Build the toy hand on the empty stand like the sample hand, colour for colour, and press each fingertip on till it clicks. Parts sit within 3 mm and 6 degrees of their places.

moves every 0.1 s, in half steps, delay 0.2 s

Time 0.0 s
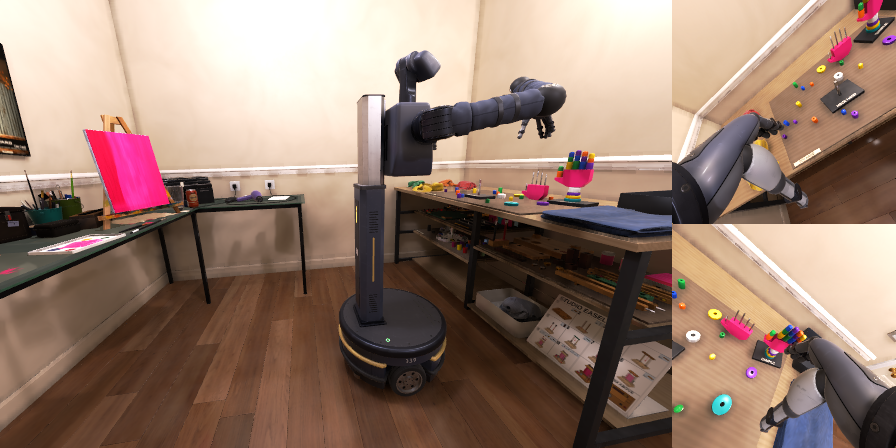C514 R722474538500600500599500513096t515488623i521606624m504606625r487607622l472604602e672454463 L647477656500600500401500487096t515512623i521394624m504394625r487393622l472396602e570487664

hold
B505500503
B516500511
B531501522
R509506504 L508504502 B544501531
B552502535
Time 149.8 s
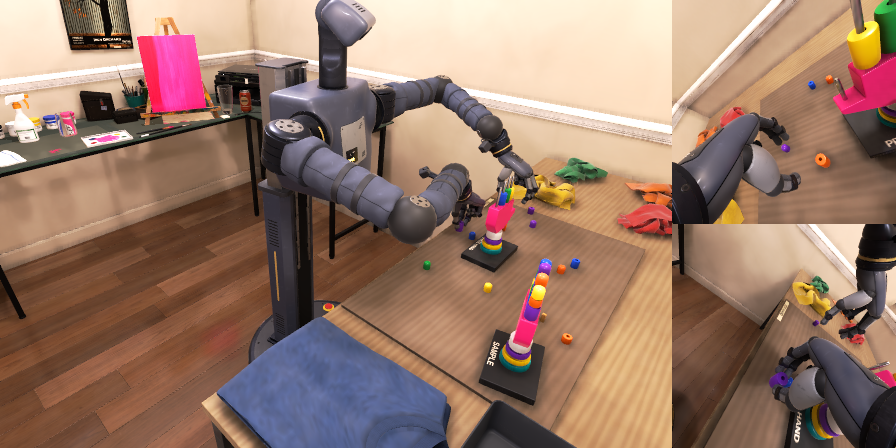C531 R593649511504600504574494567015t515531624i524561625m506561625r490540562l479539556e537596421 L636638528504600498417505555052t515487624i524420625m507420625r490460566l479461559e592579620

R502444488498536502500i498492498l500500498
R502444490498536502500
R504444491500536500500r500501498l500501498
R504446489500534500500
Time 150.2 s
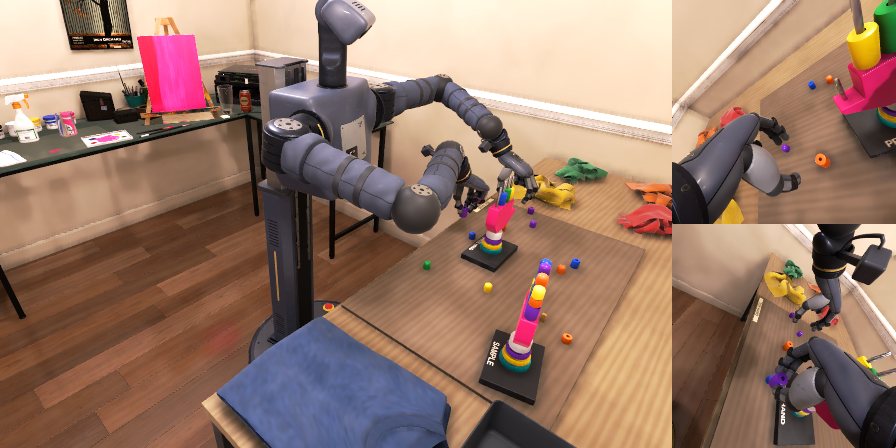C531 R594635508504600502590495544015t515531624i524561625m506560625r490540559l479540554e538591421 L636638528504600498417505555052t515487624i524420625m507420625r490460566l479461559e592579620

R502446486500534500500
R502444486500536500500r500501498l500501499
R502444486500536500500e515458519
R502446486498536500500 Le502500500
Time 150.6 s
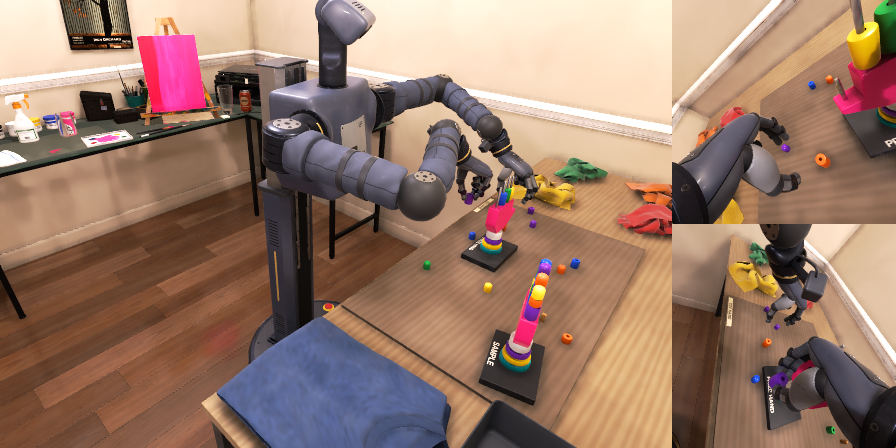C531 R594623505505600502598495518015t515531624i524561625m506560625r490541557l478541552e541584424 L636638528505600498417505555052t515487624i524420625m507420625r490460566l479461559e592579620

R505446485498536500500r500502499
R505446485500534502500
R505448483500534502500
R508448481500536500500e507456519
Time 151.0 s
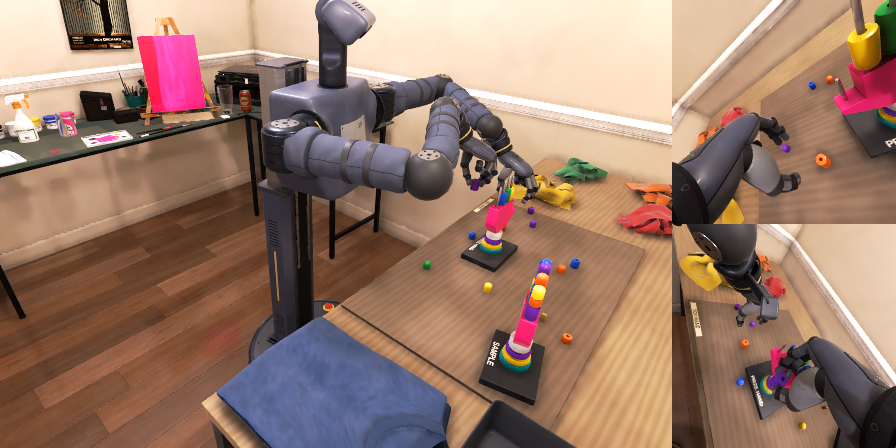C531 R595611502505600500599495491015t515531624i524561625m506560625r490543556l478542551e543575427 L636638528505600498417505555052t515487624i524420625m507420625r490460566l479461559e592579620

R508448479500536500500e499434516
R508448477498536500500e493416517
R509450473498536500500e487412518
R514458468500536500500e485426516
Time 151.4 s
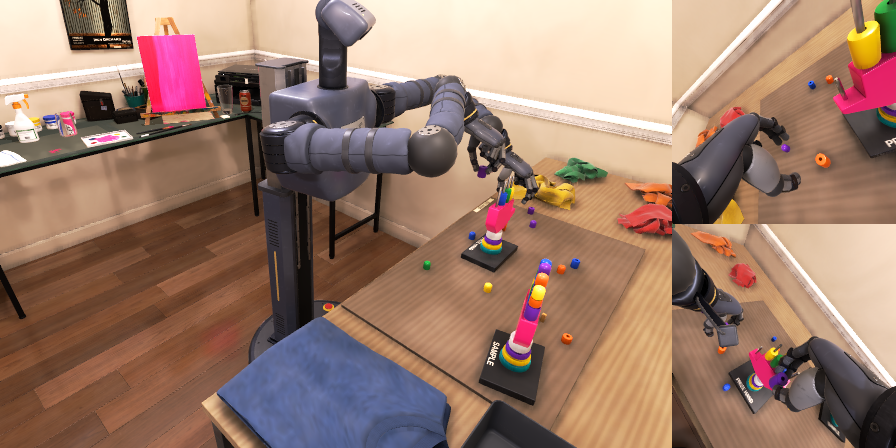C531 R597600497505600498593495464015t515531624i524561625m506560625r490543556l478542551e543562431 L636638528504600498417505555052t515487624i524420625m507420625r490460566l479461559e592579620

R519468463500534500500e485442514
R525484454500534500500e488460510
R529502450500532500500e495484505
R523522463500522500500
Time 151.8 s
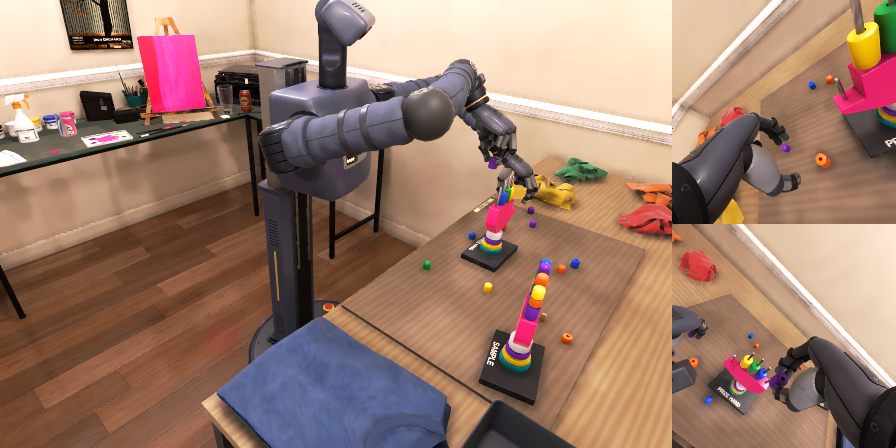C531 R601593489504600497580495440015t515531624i524561625m506560625r490543556l478542551e540548434 L636638528505600498417505555052t515487624i524420625m507420625r490460566l479461559e592579620

R512536480498512500500
R504530491
R500516498500500500500
R498508500
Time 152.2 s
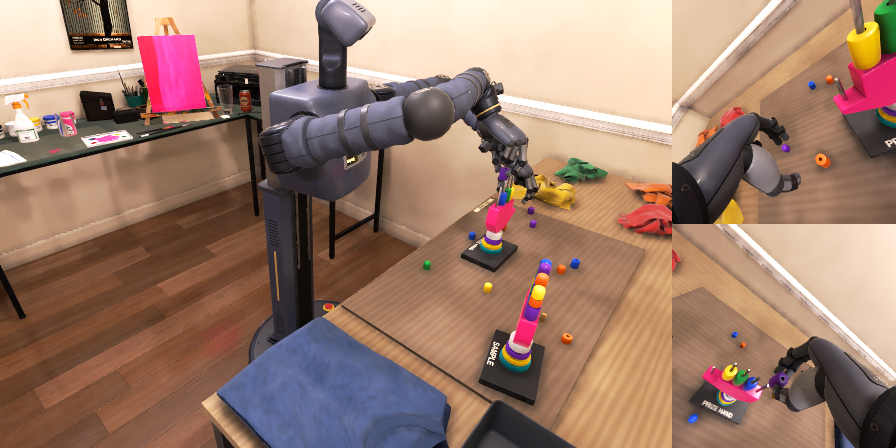C531 R605598483504600496572495431015t515531624i524561625m506560625r490543556l478542551e541551434 L636638528504600498417505555052t515487624i524420625m507420625r490460566l479461559e592579620

R498506500
R500504500
hold
R500500500
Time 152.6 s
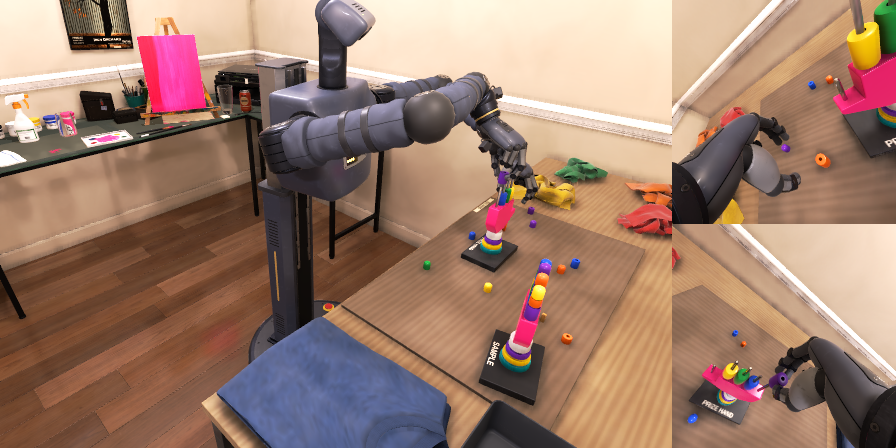C531 R605600483504600497572495431015t515531624i524561625m506560625r490543556l478542551e541552434 L636638528505600498417505555052t515487624i524420625m507420625r490460566l479461559e592579620

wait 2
R500506502498500500500
R502510502496500501500
R500512502
R500510502
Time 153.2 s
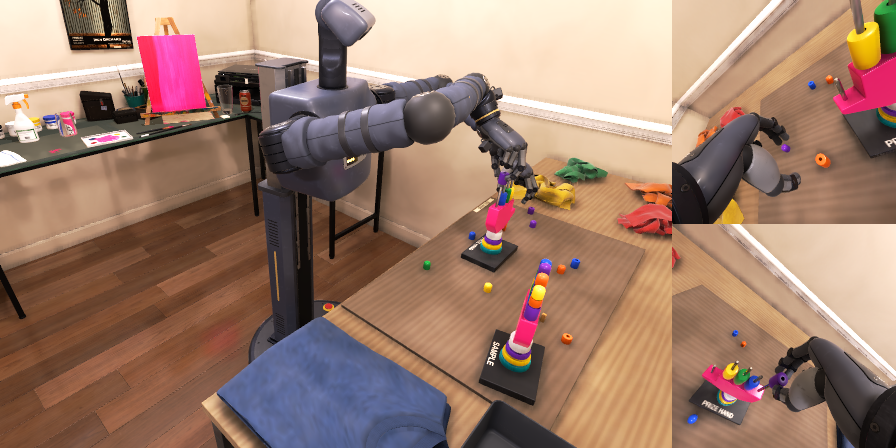C531 R605601484504600495572494431015t515531624i524561625m506560625r490543556l478542551e542552435 L636638528505600498417505555052t515487624i524420625m507420625r490460566l479461559e592579620

R500510500
R498512498t500514496l500500499
R498522498
R498530498
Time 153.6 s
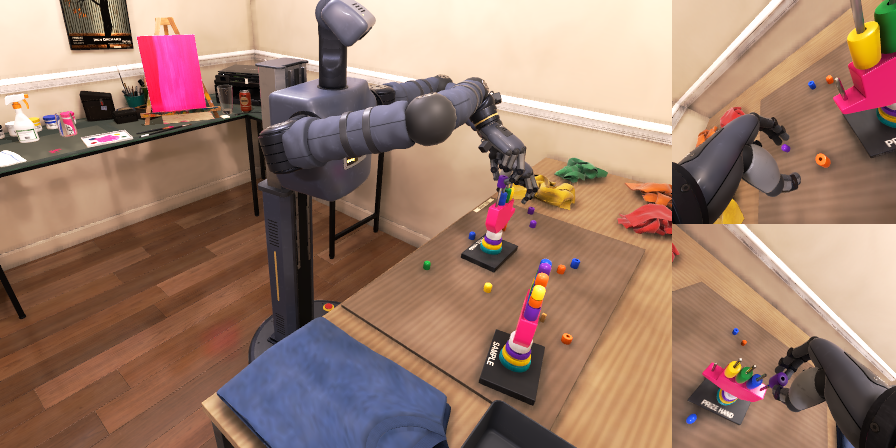C531 R605603484503600495573494431015t515531624i524561625m506560625r490543556l478542551e542553435 L636638528505600498417505555052t515487624i524420625m507420625r490460566l479461559e592579620

R498540500
R498544500
R500542500
R500534498e507536495
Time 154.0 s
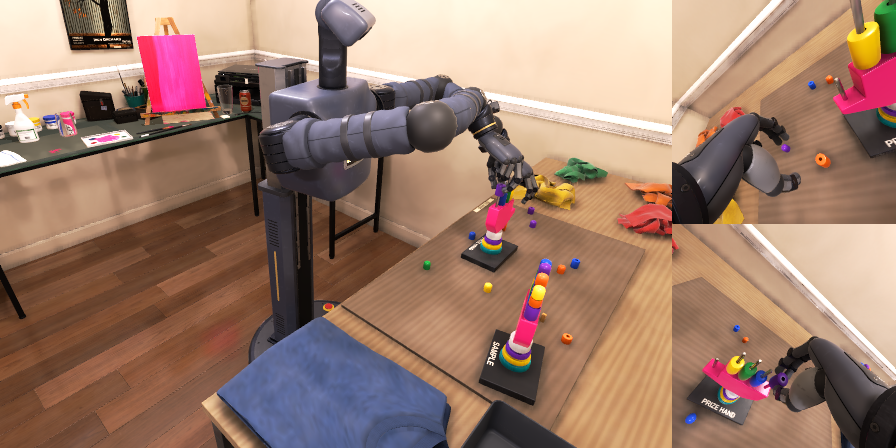C531 R604611483503600495572494431015t513531624i524560625m506560625r490543556l478542551e543558434 L636638528505600498417505555052t515487624i524420625m507420625r490460566l479461559e592579620

R498518500e505530495
R498506500
hold
hold
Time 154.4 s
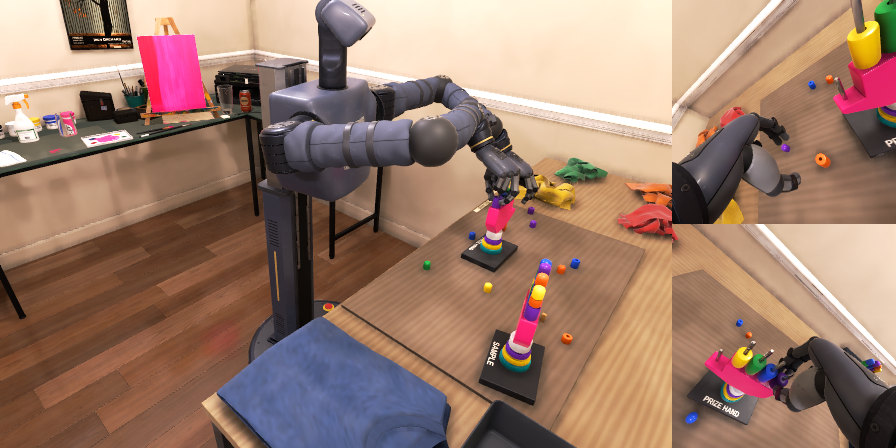C531 R604617483503600495573494431014t513531624i524560625m506560625r490543556l478542551e544563433 L636638528504600498417505555052t515487624i524420625m507420625r490460566l479461559e592580620

hold
hold
R500498500t502509498i499495499m500495498 L485520483
Rt500502500i500499500m500499500 L473542471e522502478
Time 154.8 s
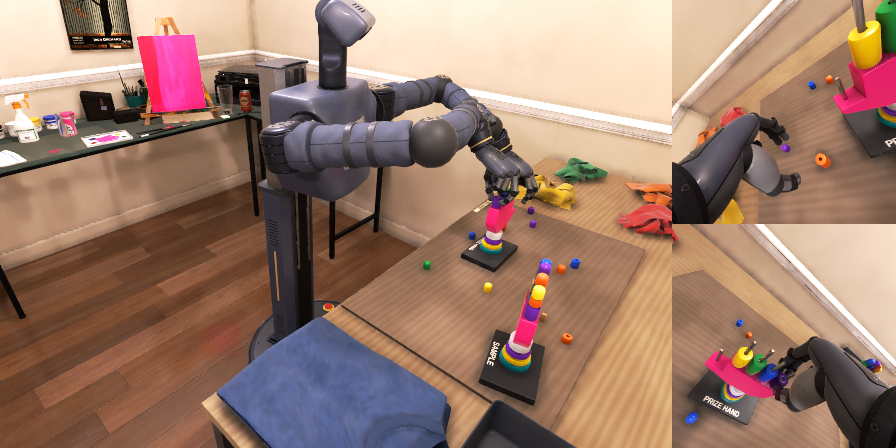C531 R604617483503600495573494431014t513531624i524560625m506560625r490543556l478542551e544563433 L636638528505600498417505555052t515487624i524420625m507420625r490460566l479461559e592580620

R500498498t500499500i500501500m500501500 L474554473498500500500
R500494498t500498500i500503500m500503500 L483552483
R500472500t500497500i500504500m500504500 L491536494
R499450494t500495500i500507500m500507500r500499501l500500501 L498516500
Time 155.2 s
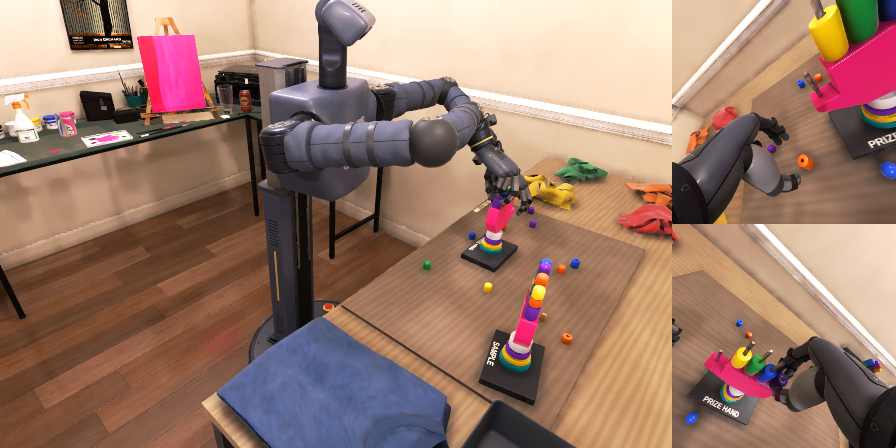C531 R604616483503600495573494431018t513529624i524562626m506562625r490543556l478542551e544563433 L631649523505600497417505555052t515487624i524420625m507420625r490460566l479461559e596581616

R499444469t501487500i500514500m500514500r500498504l501499503
R503454440500498500500t501488500i500514500m500514500l501497504
R507482414500496498500t501491500r500498506l500499504 L498498498
R512516401502496498500m501504500r500500504l500499503
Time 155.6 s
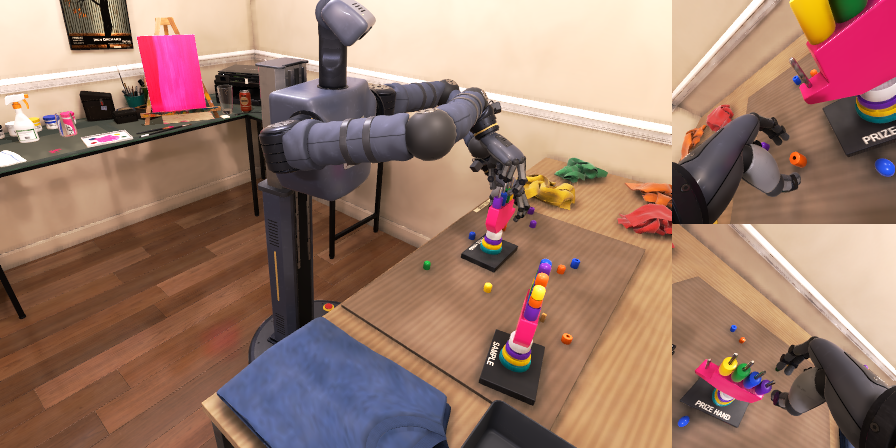C531 R605605476503600494573494432042t514518624i524575626m506575626r490541559l478540553e540558428 L631651523505600497417506555052t515487624i524420625m507420625r490460566l479461559e596582615

R517546406502496500500r500500503e466528443 L500500498
R523566419500496500500r500500502l501500502e473534457
R527578430500496500500r500500502e482546466
R528584438500496500500l501500502e488550475 L500500502
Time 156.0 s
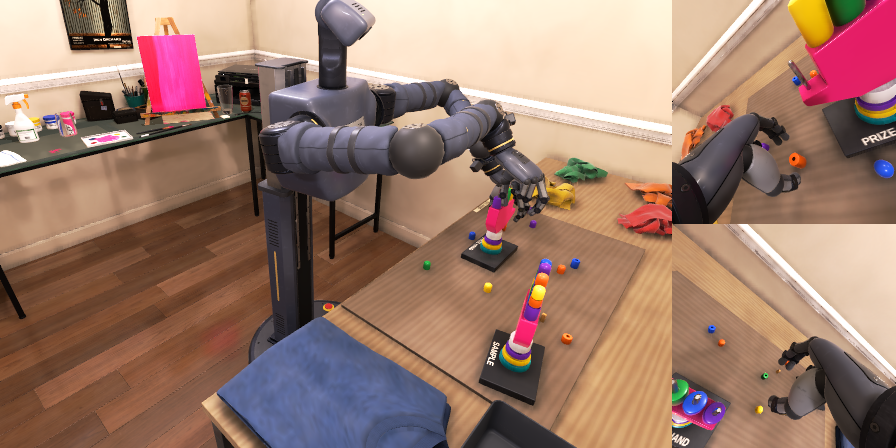C531 R609614456504600496575494434050t514514624i524579626m506579626r490541563l478539556e533564415 L631651522505600497417506555052t515487624i524420625m507420625r490460566l479461559e596582615

R527588442500496498500r500500502l500500502e491546482
R524592445500496498500
R521596453
R517596464500498498500l500500501
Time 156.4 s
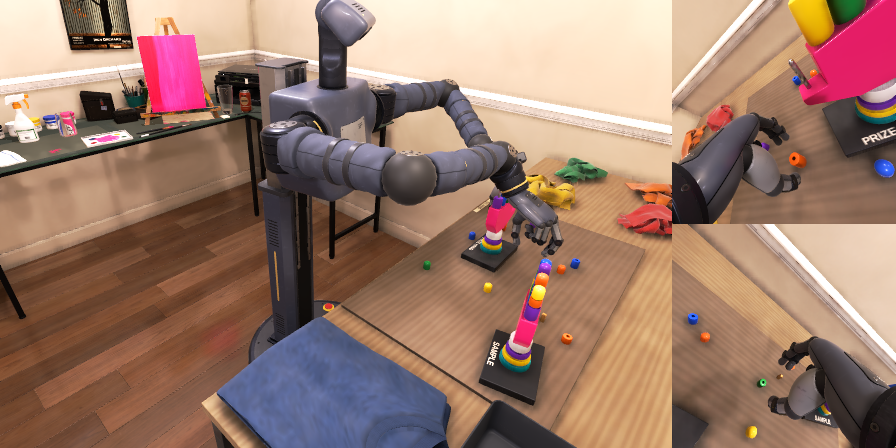C531 R615634443504600496577495437050t514514624i524579626m507579626r490541565l479539559e530575411 L630651522505600497417506555052t515487624i524420625m507420625r490460566l479461559e596582615

R510580479
R503558492e503528505
R500530500
R500508500500500500500
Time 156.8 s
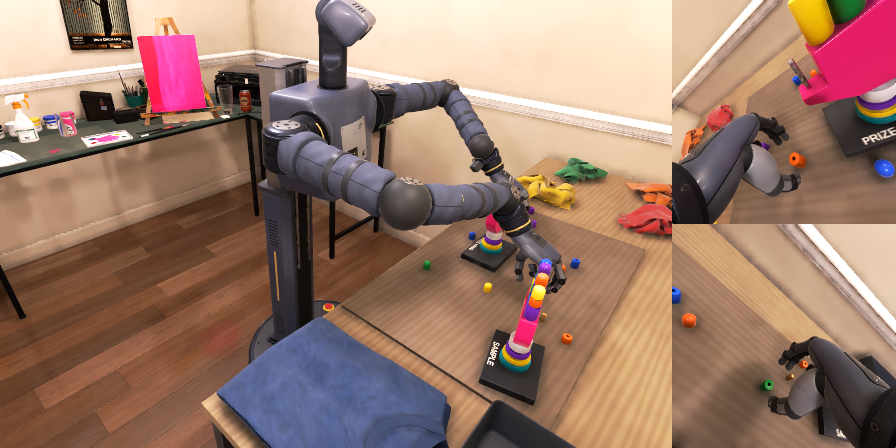C531 R618651438504600496578494437050t514514624i524579626m507579626r490541566l478539560e530585411 L631651522505600497417506555052t515487624i524420625m507420625r490460566l479461559e596582615

R500500500
hold
hold
hold
hold
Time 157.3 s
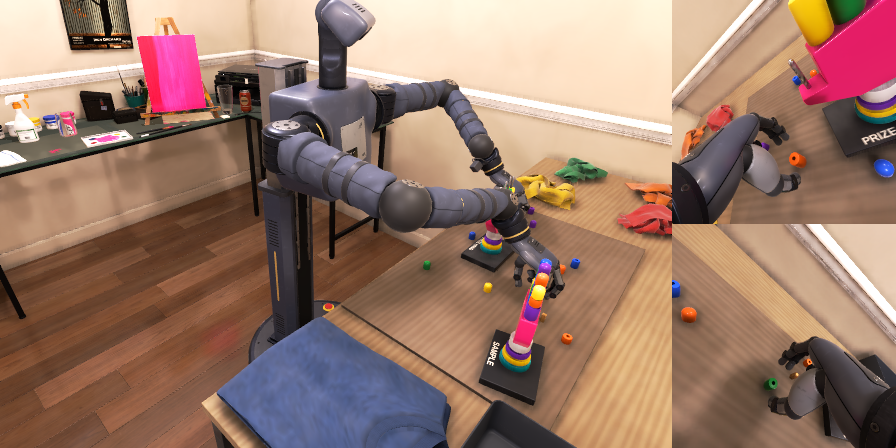C531 R618653438504600496578494437050t514514624i524579626m507579626r490541566l478539560e531585411 L631651522505600497417506555052t515487624i524420625m507420625r490460566l479461559e596582615

R500498502
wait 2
R500500500
hold
L500508500t500491500i500508500m500508500
L500526500502502500500t500488500i500512500m500512500
L500534500t500488500i500512500m500511500
L500528500500500500500t500490500i500511500m500511500
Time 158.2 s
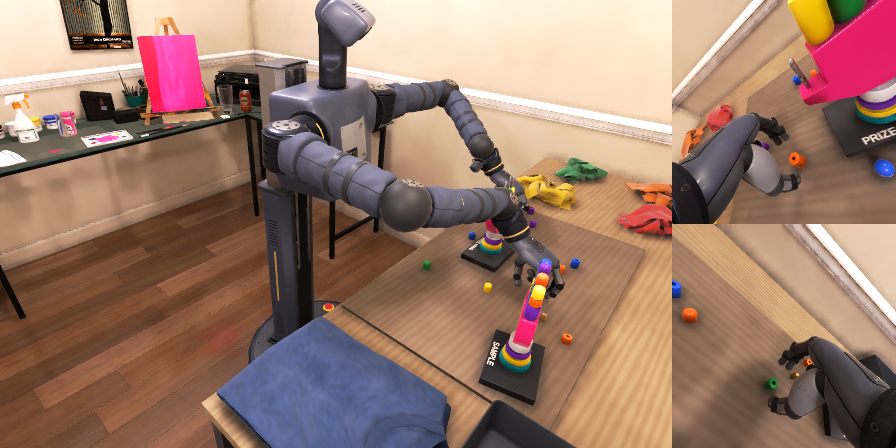C531 R618652438504600496578494437050t514514624i524579626m507579626r490541566l478539560e531585411 L631652522505600497417505555044t515483624i524424625m507424625r490460566l479461559e597583614

L500518500t500491500i500509500m500509500
Lt500492500i500504500m500504500
Lt500497500i500503500m500504500
Lt500499499m499501499
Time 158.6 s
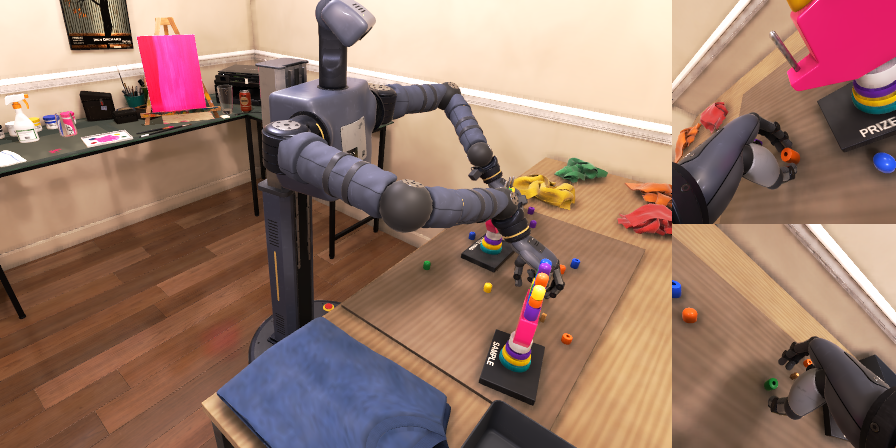C531 R618653438504600496578494437050t514514624i524579626m507579626r490541566l478539560e531585411 L631658523504600497417505556018t515471624i524437625m507437625r490460566l479461559e597584614

Lt501494497i499505498m499505498r500500498l500500498
L500498500t501487495i499507497m499506497r500500497
L500484500t501486496l501500497
L498460500m500505498r500500497
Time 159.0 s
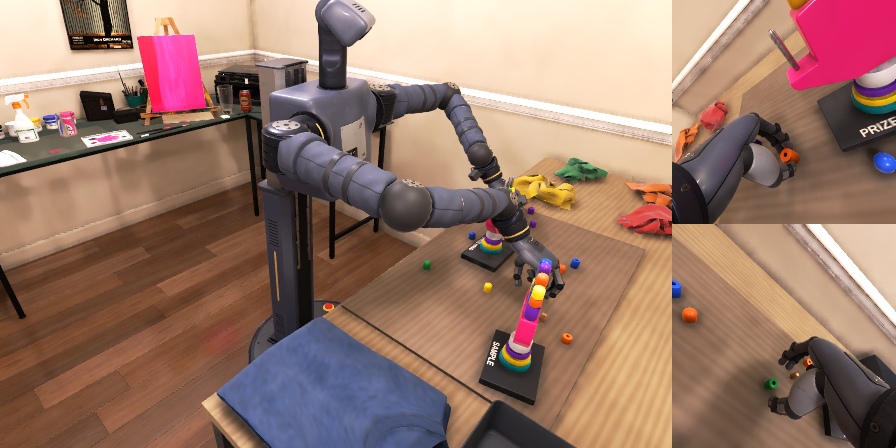C531 R618653438504600496578494437050t514514624i524579626m507579626r490541566l478539560e531585411 L631658523504600497417505556016t515470624i524438625m506439624r490460565l479461558e597584614

L498434498i498507498r500500497l501499498
L498412498r500500497l500500498e494472513
L499398496r500500497l500500498e492470509
L497394491e495470503
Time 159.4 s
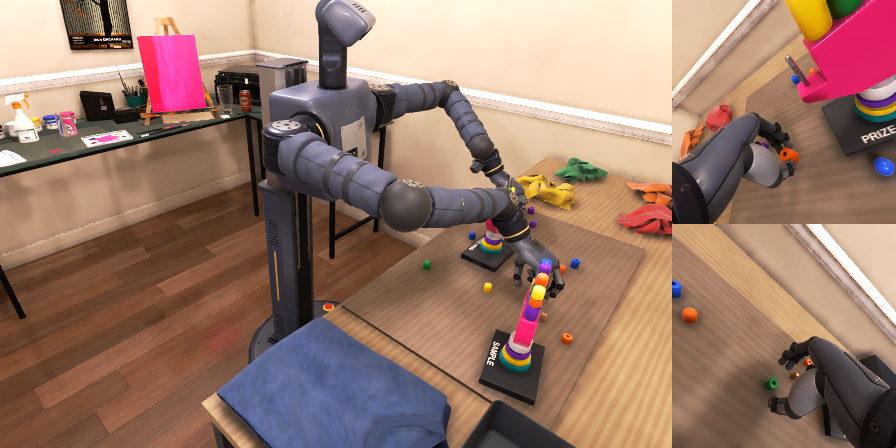C531 R618653438504600496578494437050t514514624i524579626m507579626r490541566l478539560e531585411 L631647522504600497417505556015t515469623i524438625m506439624r490460561l479460555e596580616

L496396487i499507498r500499497l500499498
L493396481
L488402467
L482412452r499499498l500499498
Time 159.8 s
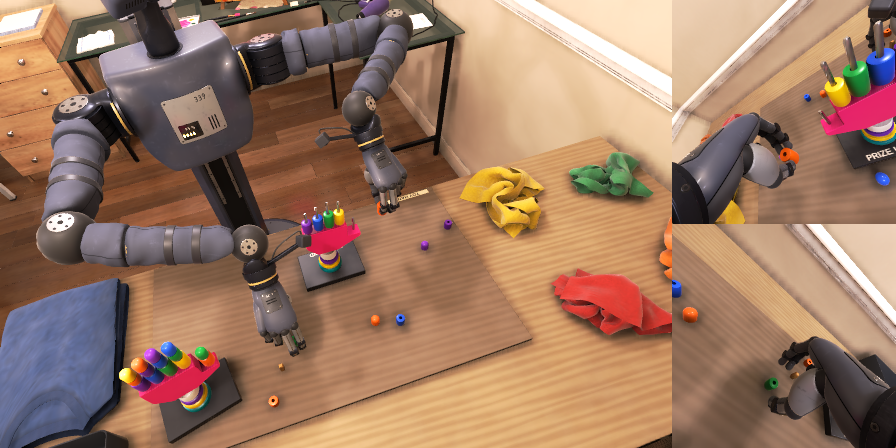C551 R458692330502600495537494407050t514514624i524579626m507579626r490541566l478539560e369624350 L509663396503600495455505589015t515469623i523438625m506439624r491460558l479460553e527613495

L447438457
L439474453
L446506462r500498499e497482437
L467530478e497494461
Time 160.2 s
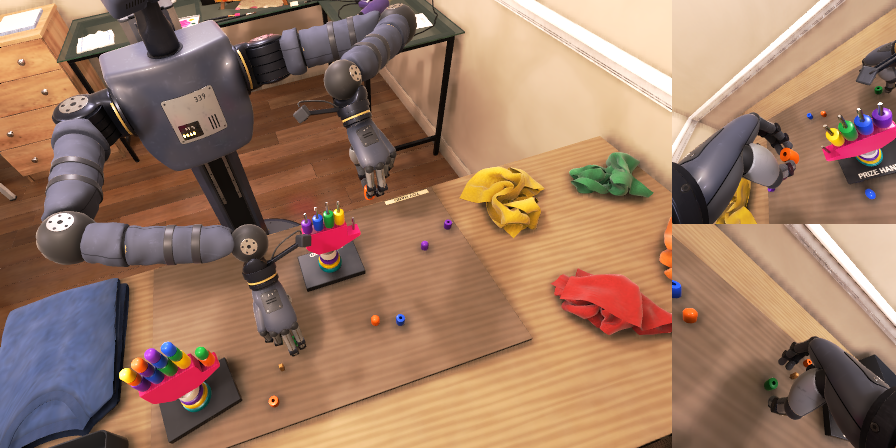C551 R458692330502600495537494407050t514514624i524579626m507579626r490541566l478539560e369624350 L500646388503600496455505589015t515469623i523438625m506439624r490459556l478459551e527607481

L487534492
L496524499
L500512500
L500506500
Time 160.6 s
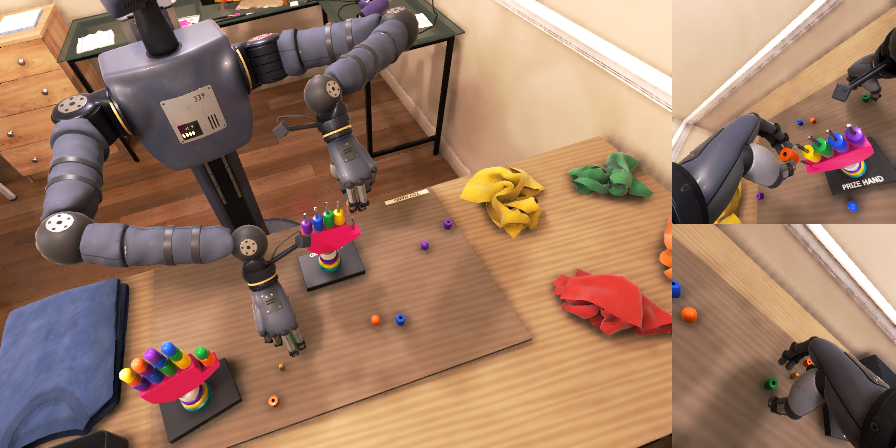C551 R458692330502600495537494407050t514514624i524579626m507579626r490541566l478539560e369624350 L494652384503600496455505589015t515469623i523438625m506439624r490457556l478459551e527607475

L499504498
hold
L500502500
hold
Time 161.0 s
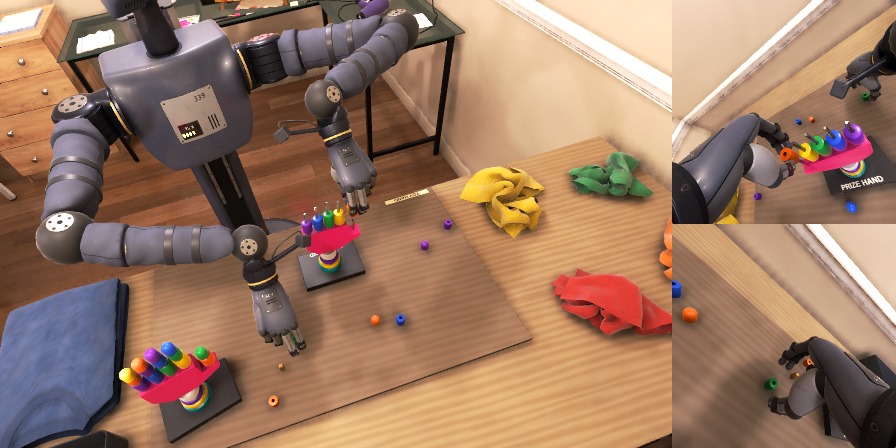C551 R458692330502600495537494407050t514514624i524579626m507579626r490541566l478539560e369624350 L493653383503600496455505589015t515469623i523438625m506439624r490457556l478459551e527607475

hold
hold
L501504502498500505500
L501510504497500510500
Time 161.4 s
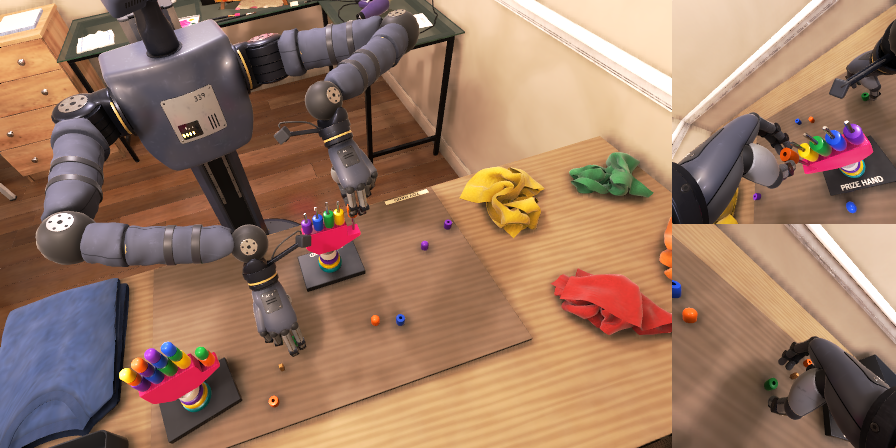C551 R458692330502600495537494407050t514514624i524579626m507579626r490541566l478539560e369624350 L493653383503600496455505589015t515469623i523438625m506439624r490457556l478459551e527607475

L501510504
L501510502
L500512500
L499514498
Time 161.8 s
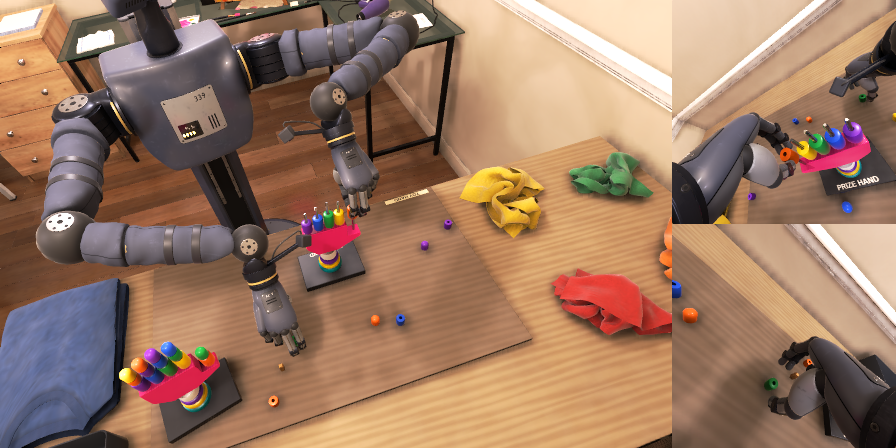C551 R458692330502600495537494407050t514514624i524579626m507579626r490541566l478539560e369624350 L494656384498600494455504589015t515469623i523438625m506439624r490457556l478459551e527609477

L498524501t500488497l500499500
L498534501
L498540501
L498536501
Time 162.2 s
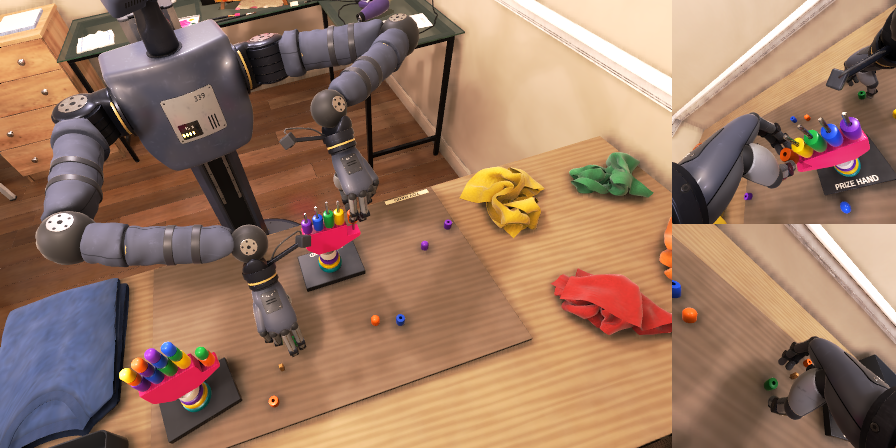C551 R458692330502600495537494407050t514514624i524579626m507579626r490541566l478539560e369624350 L493661384498600494455504589015t515469624i523438625m506439624r490457556l478458551e527611477

L500522500
hold
L498500501
hold
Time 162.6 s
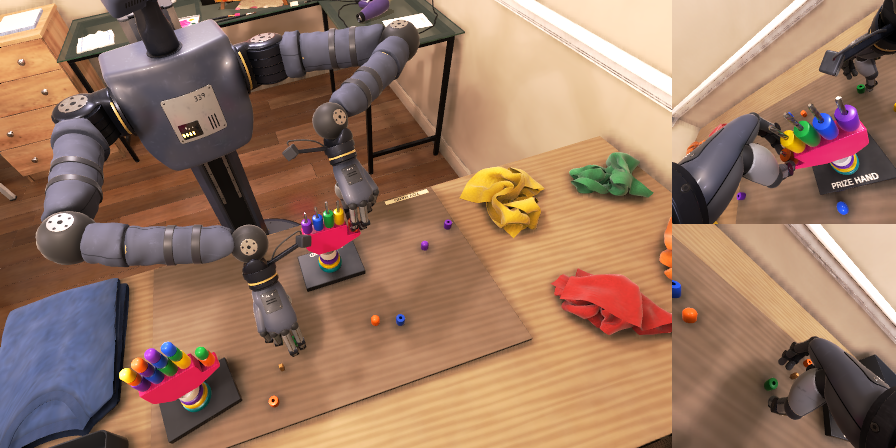C551 R458692330502600495537494407050t514514624i524579626m507579626r490541566l478539560e369624350 L493666384498600494455504589015t514469624i523439625m506439624r490457556l478458551e527613477

R500504500t501504500i500495500m500495500 Lt500491497i499505498m500504499
R498518501t501512500i500488500m500488500 L500498500t500497499i500502499m500501499
R498534501502498499500t500512500i500487500m500487500 Lt500501500i500499500m500499500
R498534501t500511500i500487500m500487500 Lt500502500i500498500m500498500
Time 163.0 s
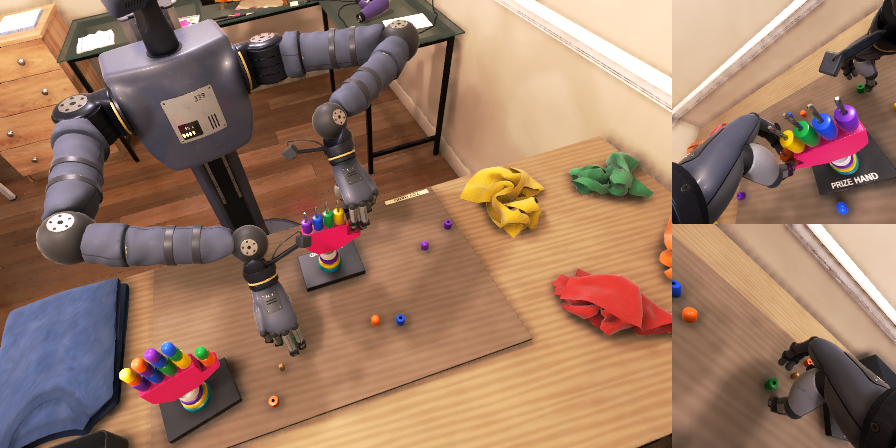C551 R458693330502600495537494407041t515518625i524574626m507574626r490541566l478539560e369625350 L493666384498600494455504589016t514469624i523438625m506439625r490457556l478458551e527613477

R497524499t500511500i500493500m500494500 L500494500t500503500i500496500m500497500
R500512500t500506500i500493500m500494500 L502476499t500504500i500496500m500496500
R500504500t500504500 L505458496t501512500i500488500m500488500r500502504l500502503e498478501
Rt500502499i500497499m500498499 L519450483500502500500t501513501i500487501m500486501l501503505
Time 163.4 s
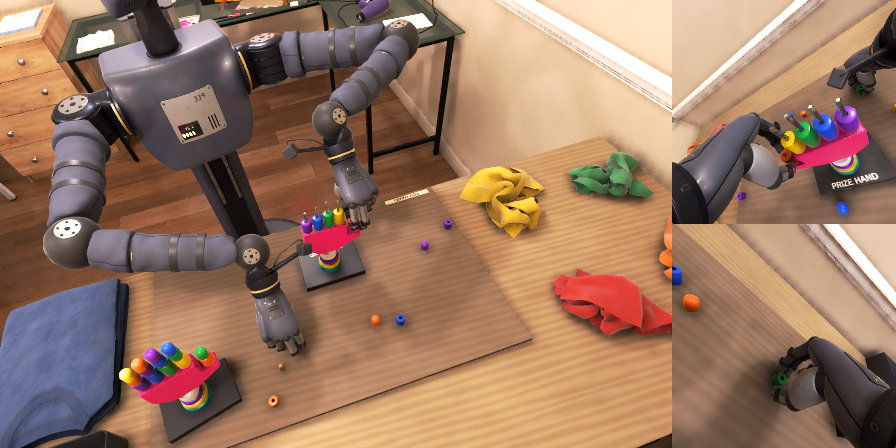C551 R458699330502600496538495408016t515531625i524562626m507562626r490541566l478539560e369629350 L493664384498600494455504589022t514472624i524435625m506435624r490457556l478458551e527613477

R498500501t501508497i499496498m500497498r500500499l501500498 L536452469500506500500r500502507l501502506
R500498500t501514495i499494497m499495497r500500497 L555470451500510500500t500505500r500500504
R500494500t502515495i499493497m499494497l501500497 L566492441499512498500i500498500r500500502l500500504
R501474502i499492498m499493498r500500497 L570514440499512498500r500500502l500500502
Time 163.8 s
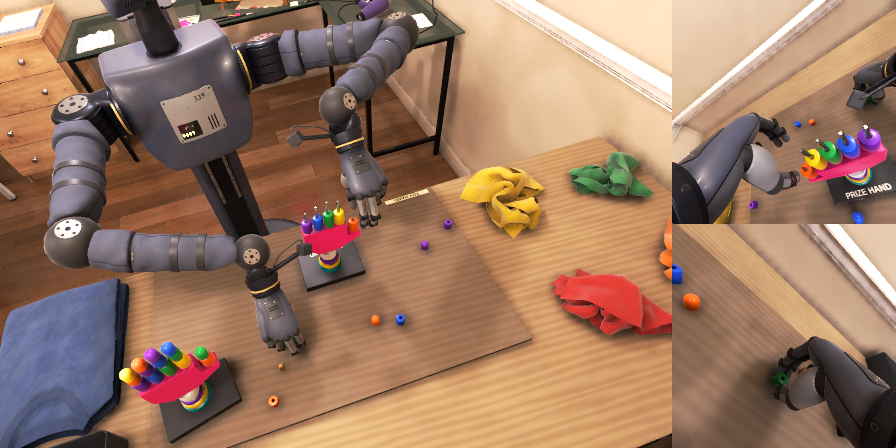C551 R458699331502600496538495408013t515533624i524560625m506560625r490541565l479539558e369629350 L501654377498600494459504591048t515485625i524422626m506422625r490459562l479460557e527609476

R503452503i498492498r500500497l500500498e499470496 L569530442499512498500l500500502e497510467
R510428516m500494498l500500498e506456498 L566542445499512498500r500500502e496514463
R516412528r500500497l500500498e511450500 L564550448499510496500r500500502e494520460
R521406535e516450503 L563556449499510496500e492524460
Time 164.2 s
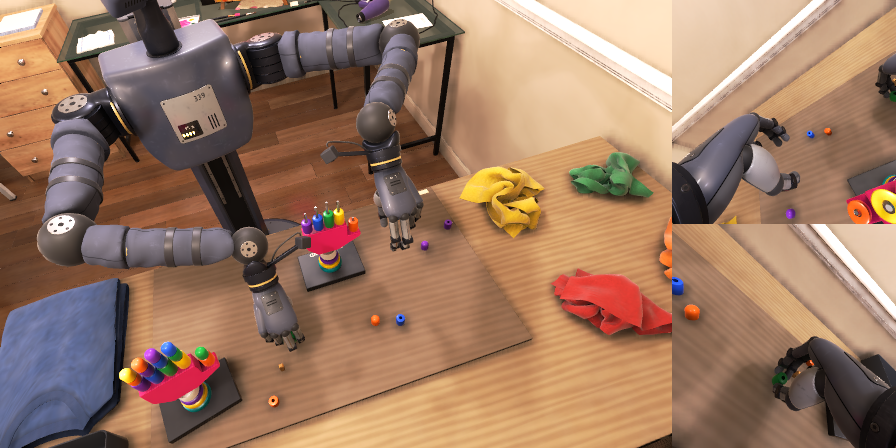C551 R459689332502600495538495407011t515533624i524560626m506559625r491541561l479539555e369623350 L516660364499600495468504595049t515485624i524421626m506421625r490459564l478461559e526611469

R523408541t501514496i499491497r499500497l500501498e520452508 L561558449499512498500e492526452
R526410544e525454510 L559558450499512498500e485528452
R527412546e528456514 L554554449499510496500
R527414548i498492497r500501498l500501498e534454518 L543544460499506498500
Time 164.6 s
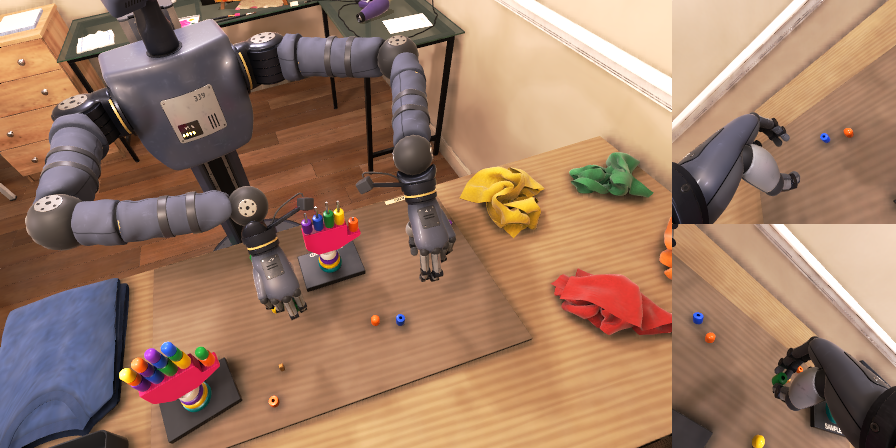C551 R464668341502600495538495408011t515533624i524560626m506559625r490540558l479540553e374612351 L530672353500600495476504597049t515485624i524421626m506421625r490459565l478460559e524617458

R528416550e533454520 L529530473
R529418553e538456525 L515516488499502498500
R531418557r500502499l500501499e540456529
R534420560e543458534
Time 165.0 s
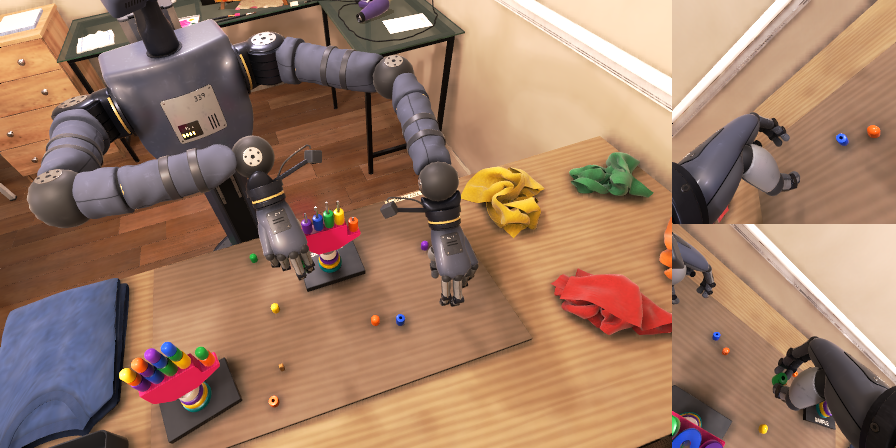C551 R470650352502600496538495407011t515533624i524560625m506559625r490541556l478541551e381602356 L537679346500600495480504598049t515485624i524421626m506421625r490459565l478460559e521621450

R534426562e545460537
R538438567e549464542
R542452572e550458552 L499500498
R543480576e549462555
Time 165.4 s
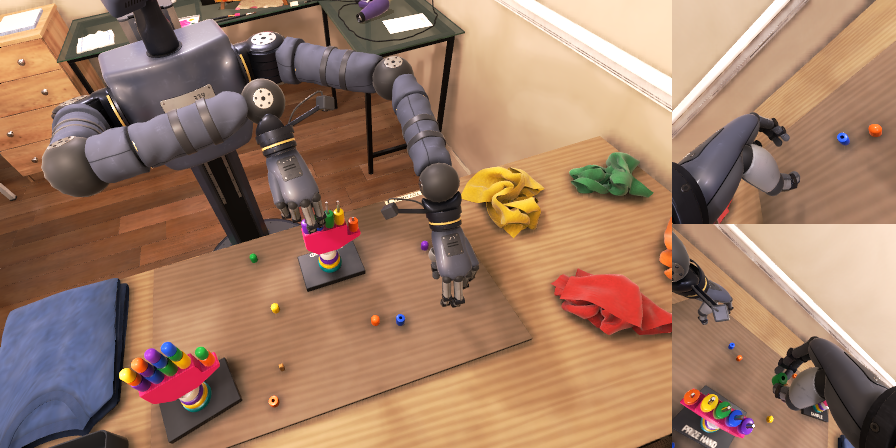C551 R478633366502600496538495407011t515533624i524560625m506559625r490543556l478542551e391593364 L537679346501600495480505598049t515485624i524421626m506421625r490459565l478460559e521621451

R540508573e548486547
R528530550e535508528
R512540523
R502530506
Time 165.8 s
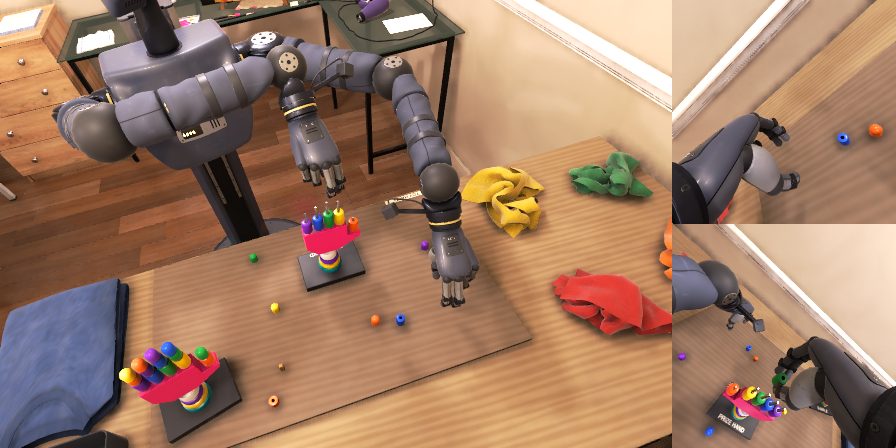C551 R486634381502600495538495408011t515533624i524560625m506559625r490543556l478542551e401589374 L537679346501600495480505598049t515485624i524421626m506421625r490459565l478460559e521622450

R500516500
R500508500
R498506501
R500504500 L501500502
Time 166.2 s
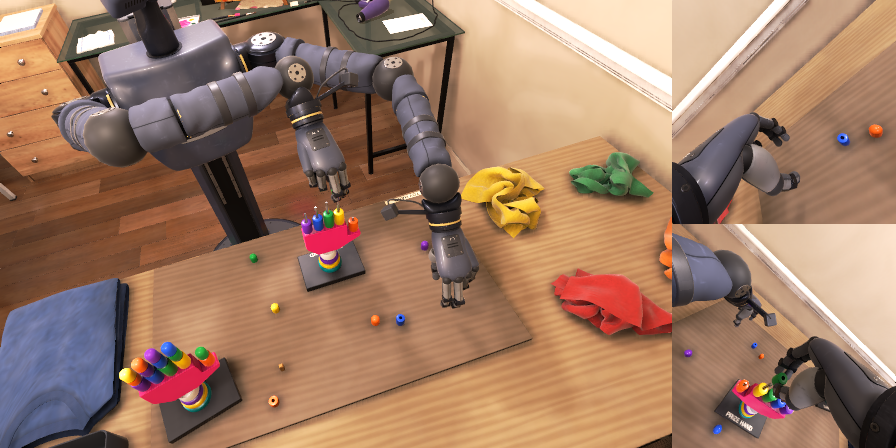C551 R487638382502600496538495407011t515533624i524560625m506559625r490543556l478542551e402591374 L537679346501600495480505598049t515485624i524421626m506421625r490459565l478460559e521622450

R500502500 L501500502
hold
hold
L499500498
L499500498
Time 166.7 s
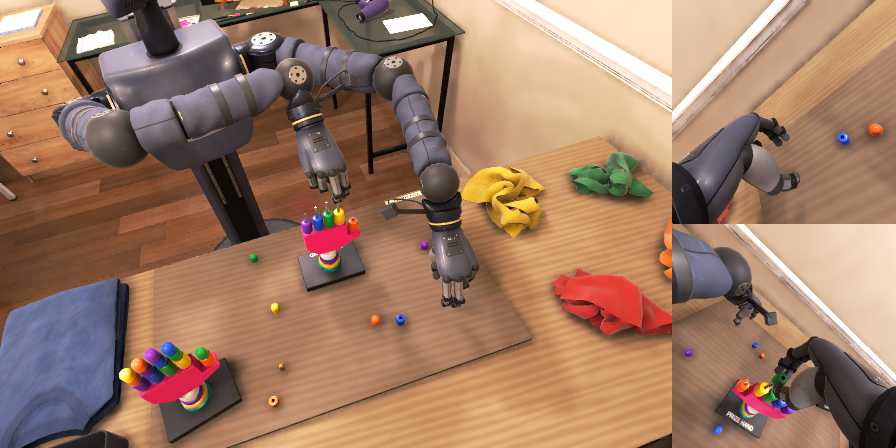C551 R487639382502600496538495408011t515533624i524560625m506559625r490543556l478542551e402592374 L537679346501600495480505598049t515485624i524421626m506421625r490459565l478460559e521622451

R499500498
hold
hold
hold
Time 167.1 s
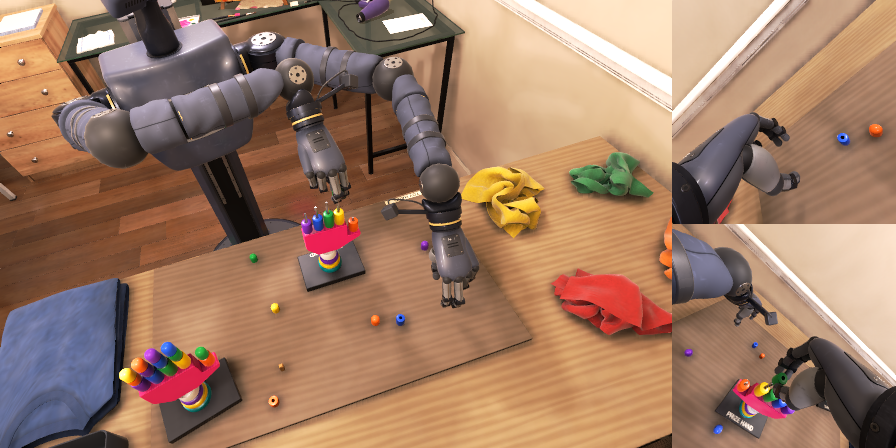C551 R487639382502600496538495408011t515533624i524560625m506559625r490543556l478542551e402592374 L537679346501600495480505598049t515485624i524421626m506421625r490459565l478460559e521622450

R501504502499500503500
R501508502498500505500
R499510503
R498510501
R499512498
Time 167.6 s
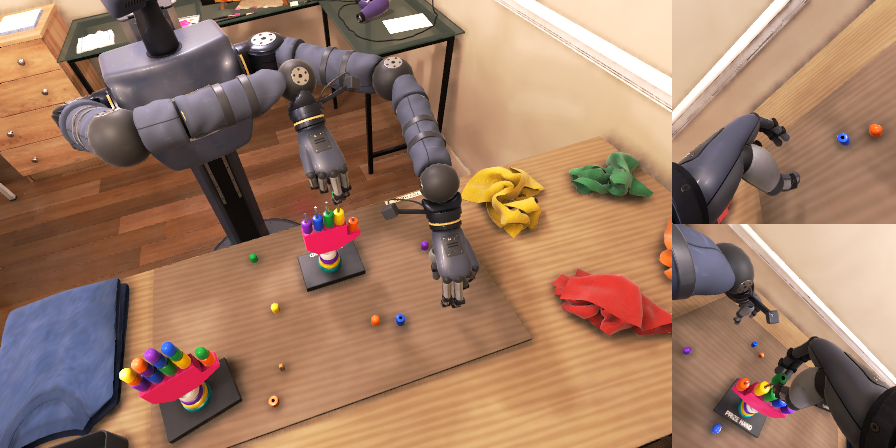C551 R487641382500600495538495408011t515533624i524560625m506559625r490543556l478542551e403592374 L538679346501600495480505598049t515485624i524421626m506421625r490459565l478460559e521622450

R500514500
R498520501
R498526501
R497530499
